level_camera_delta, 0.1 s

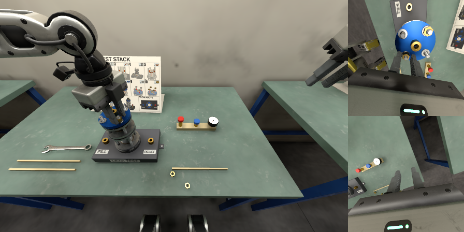R 389 157 281, 5 97 25, 98 0 -20, 29. L -171 255 245, 1 100 0, 34 0 94, 24. Base. Head 0 46. Camera 1282, 0 72 70, 100 0 0

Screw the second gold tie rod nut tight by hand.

R500500500 L500500500500501500489 B500500500 E500500
